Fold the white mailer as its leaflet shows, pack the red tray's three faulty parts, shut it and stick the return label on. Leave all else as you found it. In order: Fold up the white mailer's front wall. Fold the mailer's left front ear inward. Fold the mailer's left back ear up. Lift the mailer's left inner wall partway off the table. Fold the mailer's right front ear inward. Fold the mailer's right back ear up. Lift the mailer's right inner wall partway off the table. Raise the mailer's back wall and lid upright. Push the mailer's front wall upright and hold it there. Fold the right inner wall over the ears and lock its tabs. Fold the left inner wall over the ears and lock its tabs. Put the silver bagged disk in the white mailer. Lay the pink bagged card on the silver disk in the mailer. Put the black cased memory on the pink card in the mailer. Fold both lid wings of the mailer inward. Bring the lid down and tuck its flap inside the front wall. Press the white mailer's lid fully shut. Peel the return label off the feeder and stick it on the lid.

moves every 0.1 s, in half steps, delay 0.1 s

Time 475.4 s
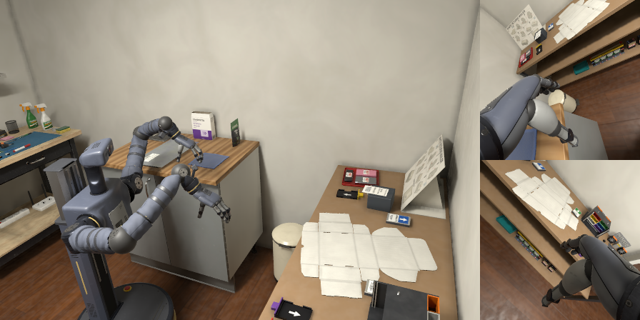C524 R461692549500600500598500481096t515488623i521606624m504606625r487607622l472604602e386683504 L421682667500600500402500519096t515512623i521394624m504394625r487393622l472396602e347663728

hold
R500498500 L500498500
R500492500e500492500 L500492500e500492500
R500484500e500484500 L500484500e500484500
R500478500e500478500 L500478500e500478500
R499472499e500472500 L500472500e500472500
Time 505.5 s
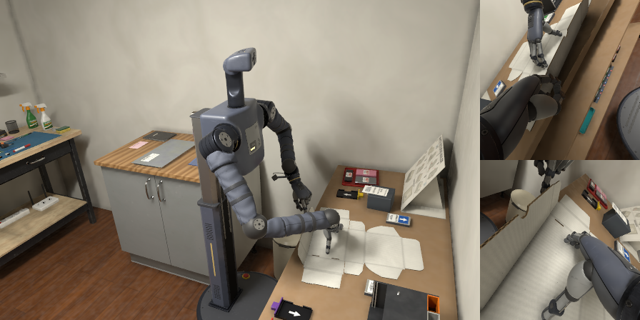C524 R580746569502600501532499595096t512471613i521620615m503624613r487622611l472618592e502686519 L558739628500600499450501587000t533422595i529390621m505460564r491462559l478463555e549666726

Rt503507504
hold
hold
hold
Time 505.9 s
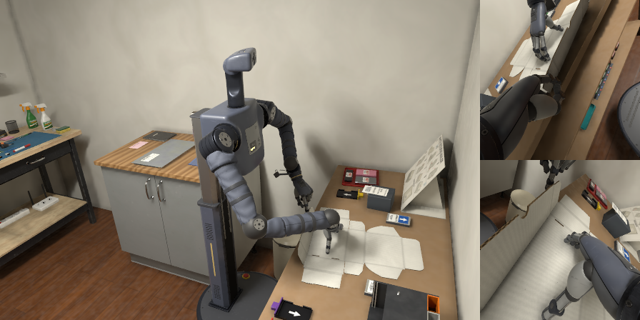C524 R580746569502600501532499595096t511472613i521620615m503624613r487622611l472618592e502686519 L560739632500600499451500587000t533422595i529390621m505460564r491462559l478463555e550661729

Rt503506503m501496503
Ri500498501 L503504497
hold
Rt503505503
L504502499
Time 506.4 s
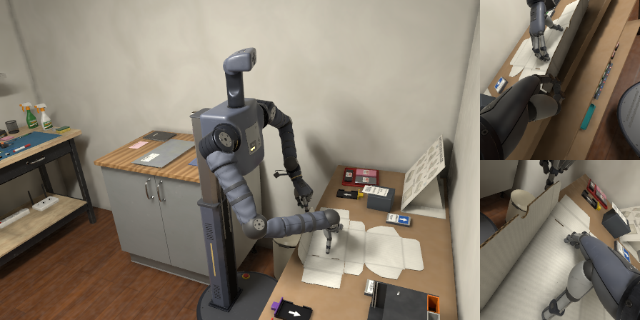C524 R580746569502600501532499595096t512472613i521620615m503624613r487622611l472618592e502686519 L560739632500600499451500587000t533422595i529390621m505460564r491462558l478463555e550662729

hold
L507504499
L527510499
L547516499501500501500
L555502493504500501500
L555484484507504504500
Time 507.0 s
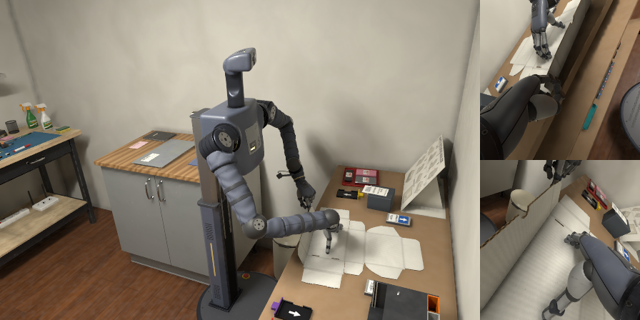C524 R580746569502600501532499595096t511472613i521620615m502624613r487622611l472618592e502686519 L564741632500600500451500587000t533422595i529390621m505460564r491462559l478463555e552662728

L555476476507514504500
L552478470507524504500
L547480462510528504500
L540482455510530504500i499498499
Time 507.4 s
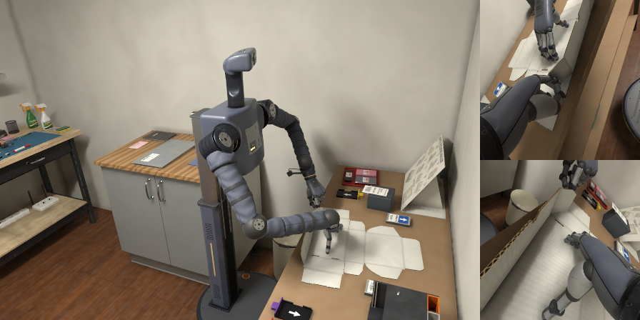C524 R580746569502600501532499595096t511472613i521620615m502624613r487622611l472618592e502686519 L575737628498600505460494592000t533422595i529392622m505460564r491462559l478463555e561661723

L530486448508532503500
L521492442508534503500
L508502443504532501500i500497499
L496510445501528501500
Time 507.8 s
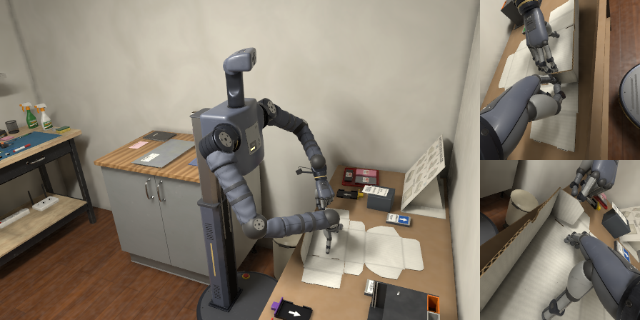C524 R580746569502600501532499595096t511472613i521620615m502624613r487622611l472618592e502686519 L581734618498599513484487598000t533422595i528391622m505460564r491462559l478463555e571664712

L479516453499518501500
L466518463500508500500
L460520477
L467514487i501499500
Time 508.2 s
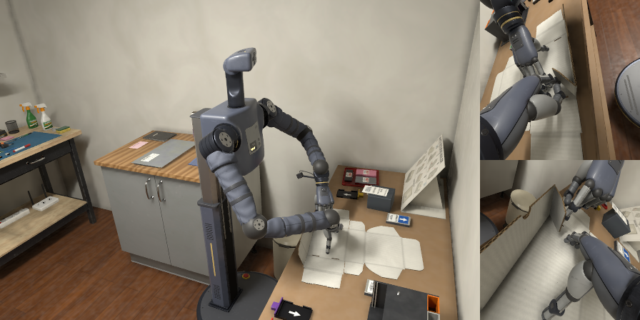C524 R580746569502600501532499595096t512472613i521620615m503624613r487622611l472618592e502686519 L577736608500599514498486599000t533422595i528390621m505460564r491462559l478463555e574670703

L497490503
L525462517
L531448528499496501500i501500500e514454531
L518444535499492501500i501501500
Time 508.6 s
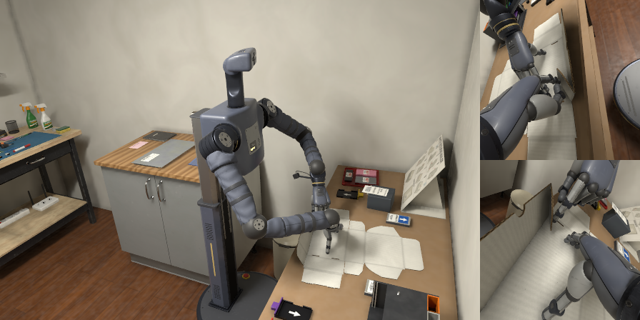C524 R580746569502600501532499595096t511472613i521620615m503624613r487622611l472618592e502686519 L575734608500599514498486599000t533422595i528388621m505460564r491462558l478463555e574670704

L501436538501488501500i500501500
L499432538501486501500i500501500
L531456534501484501500
L575486527504484501500
